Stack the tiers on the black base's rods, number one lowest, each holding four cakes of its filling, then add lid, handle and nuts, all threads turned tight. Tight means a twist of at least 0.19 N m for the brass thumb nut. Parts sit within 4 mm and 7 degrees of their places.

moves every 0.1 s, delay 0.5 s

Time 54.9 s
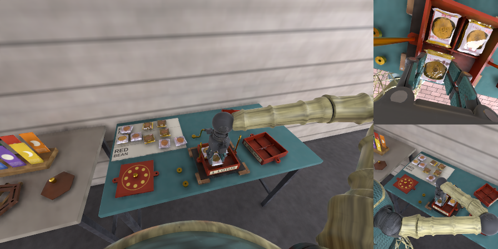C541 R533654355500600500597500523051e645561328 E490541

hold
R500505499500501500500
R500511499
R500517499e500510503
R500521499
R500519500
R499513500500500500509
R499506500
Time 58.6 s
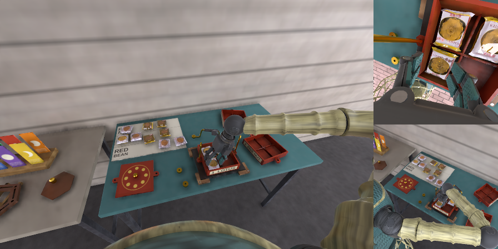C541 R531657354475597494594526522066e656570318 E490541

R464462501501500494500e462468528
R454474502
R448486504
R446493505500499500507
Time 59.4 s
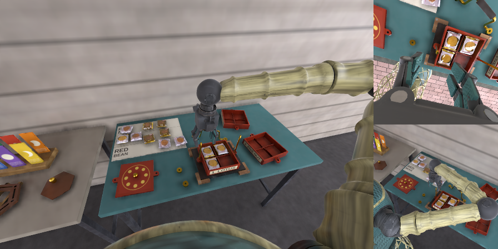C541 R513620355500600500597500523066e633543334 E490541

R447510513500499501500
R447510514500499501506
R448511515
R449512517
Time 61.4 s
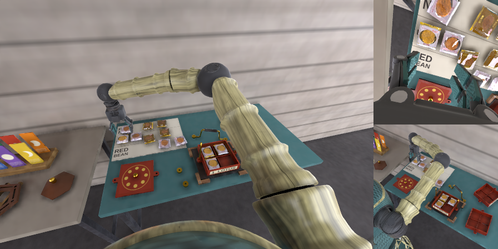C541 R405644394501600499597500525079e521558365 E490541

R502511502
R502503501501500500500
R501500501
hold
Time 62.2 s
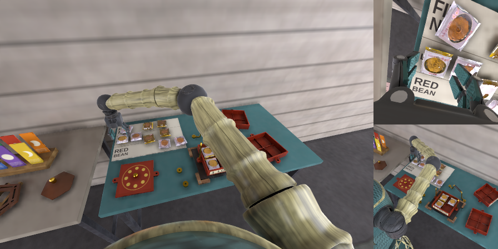C541 R393663403500600500597500526079e503576362 E490541

hold
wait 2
R500507499
R500514498
R500518498
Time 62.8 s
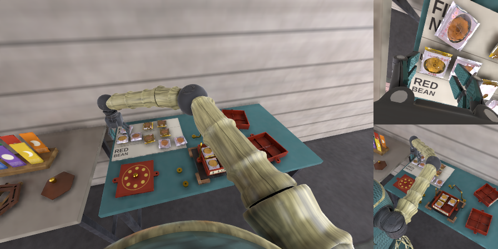C541 R394663403500600500597500526079e503575362 E490541

R499516499
R500509499
hold
R501501500
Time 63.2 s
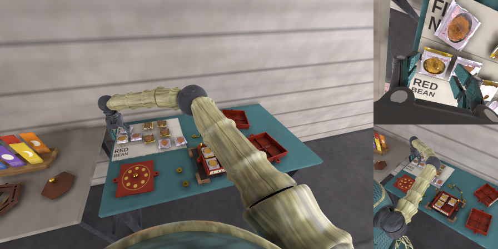C541 R394665403500600500597500526079e503576362 E490541

R500501500500501500472
hold
hold
hold
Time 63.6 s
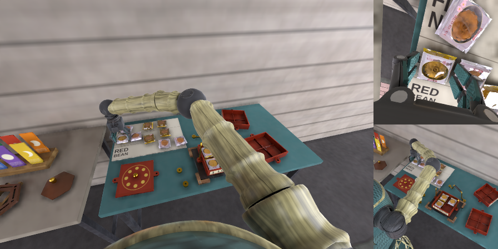C541 R394670402500600500597500526079e502580362 E490541

R500502500500500500495
hold
hold
hold
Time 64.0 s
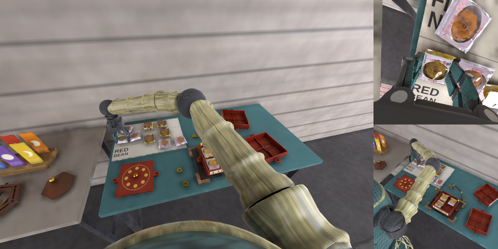C541 R393670402500600500597500525054e502580362 E490541

hold
R500501500500500500496
R500501500500500500509
R500497500
R500490500
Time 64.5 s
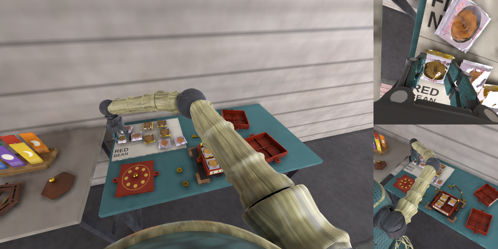C541 R393670402500600500597500525051e502580362 E490541

R505478501
R513466502
R525462505
R538468508
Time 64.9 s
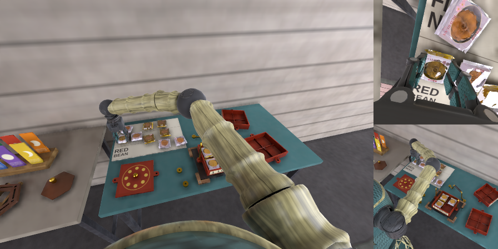C541 R393670402500600500597500525051e502580362 E490541

R547476510
R552482509499500500500
R553485507
R554488505
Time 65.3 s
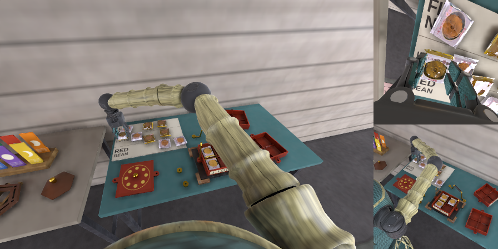C541 R397659403500600501597500525051e506574363 E490541

R555490503
R555492501
R555494499
R556495497
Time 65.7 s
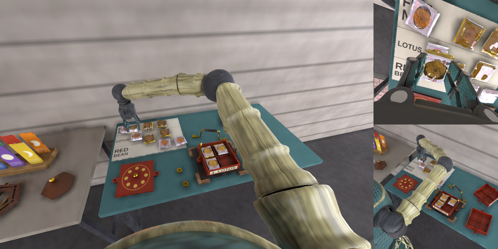C541 R418649407500600501597500525051e526564367 E490541

R556496495
R555497493499501500500
R554498490
R554499488
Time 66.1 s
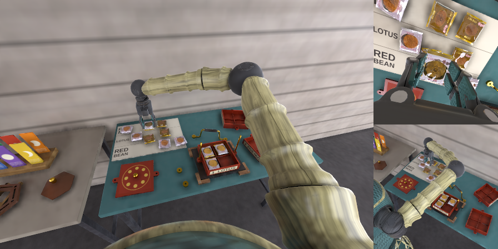C541 R442645408500600501597500525051e550559369 E490541

R554500485
R554500484
R553500481
R551501478
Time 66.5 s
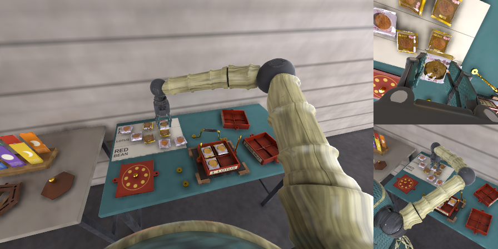C541 R466643406499600500597501524051e573555366 E490541

R550502477
R549503475
R548504472499501499500
R547504471
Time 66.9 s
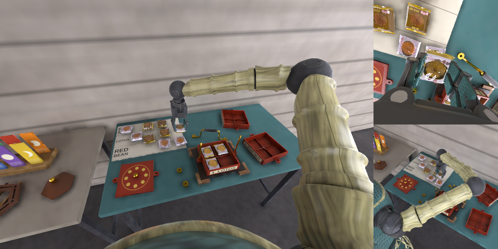C541 R489643400499600500597501524051e596553360 E490541

R546505469
R545506467
R544506465
R542508464
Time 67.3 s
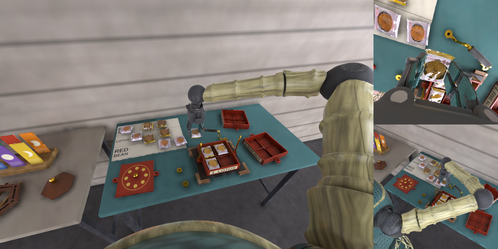C541 R511644389499600500597501524051e617553349 E490541

R539510465
R536513466
R527514473e525518471
R515514484
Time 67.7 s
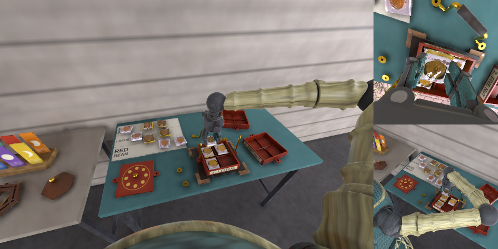C541 R531646376499600500597501523051e637555335 E490541

R505511494
hold
R499501499
R500500499
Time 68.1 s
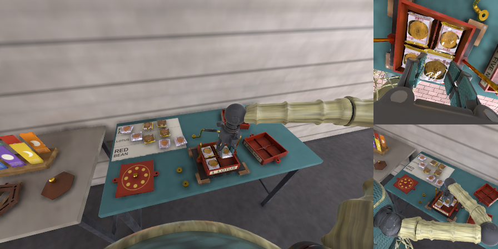C541 R548651361499600500597500524051e654561318 E490541

R500500500
hold
hold
R499505499500501500500
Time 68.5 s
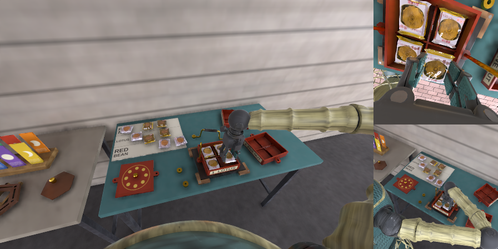C541 R550654358500600500597500524051e658565314 E490541

R499511499
R500517500
R500520500
R500518499
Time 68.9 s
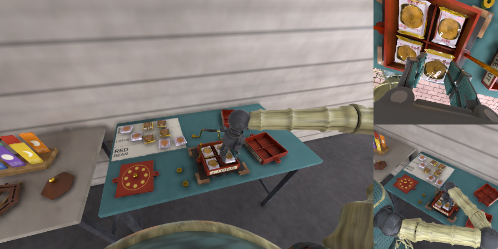C541 R550654358500600500597500524051e658565314 E490541

R499513500501500500510
R499506500
hold
R500500499
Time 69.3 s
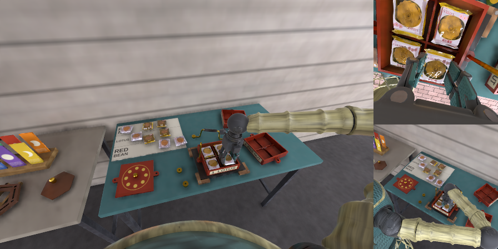C541 R550660358500600499597500523051e657566315 E490541

R499500499500500499500
R499497499501500493500
R498494500503500486504
R497491500504500482500e472484532
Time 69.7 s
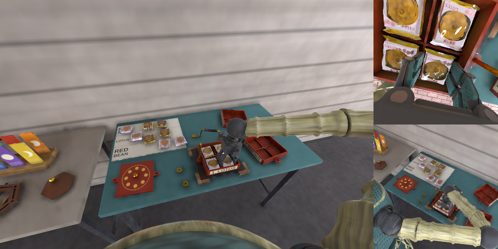C541 R550665358500600500597500523061e656568317 E490541

R498490500504501483500
R504494501503500489500
R508499502
R507500501
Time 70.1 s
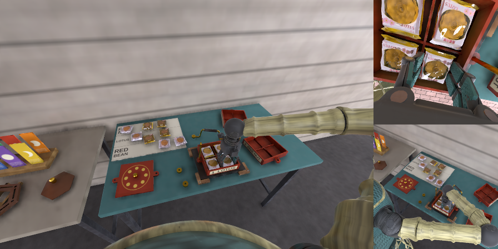C541 R550664358507600501597493523061e654566319 E490541

hold
R499500500
hold
hold
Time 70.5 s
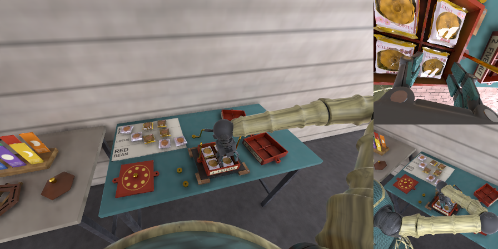C541 R551662358527596506594473522065e645561329 E490541

hold
hold
hold
R499499499
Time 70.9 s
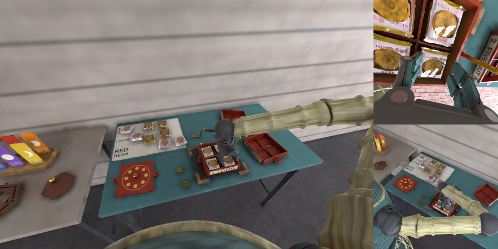C541 R552662359527596506594473522065e646561328 E490541

hold
R499500500
hold
hold
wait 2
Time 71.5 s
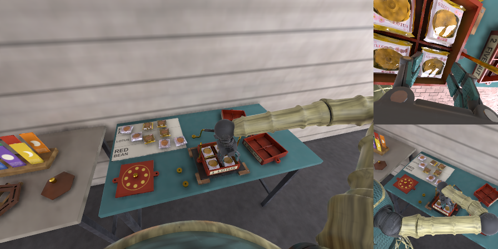C541 R552662358527596506594473522065e645561329 E490541

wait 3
R500492500
R501482500500500501500
R504469499499500505500
R510460500497499509500e530500463
R522462502496498512500
R533470504496498513492
R541479508497498512500
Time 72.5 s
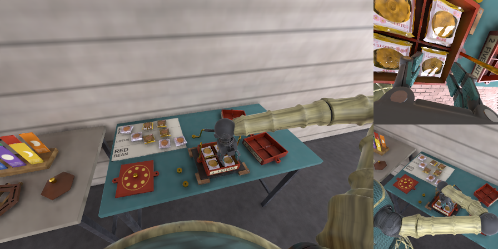C542 R552660359526596506594473522065e645560328 E490541

R547486511498497509484
R551494515498497505500
R551499518499497502493
R550505522500497500500
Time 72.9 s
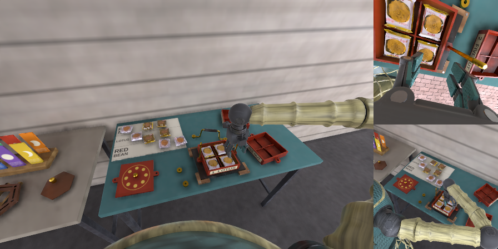C541 R559644359512599503596488524065e658560313 E490541

R549508525500498499500
R546512528500498499500
R543515530500497499500
R539520530500497498500
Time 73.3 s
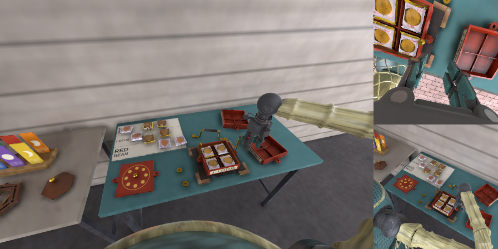C541 R580639365499600500596501529044e671571290 E490541

R533524528501497498500
R522523521
R511519511
R503511503
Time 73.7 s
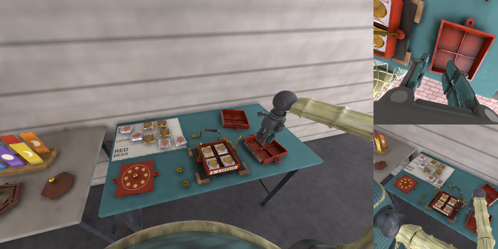C541 R601643376499600499595502533040e675577281 E490541

R500504500
hold
R499499500500500500500
hold
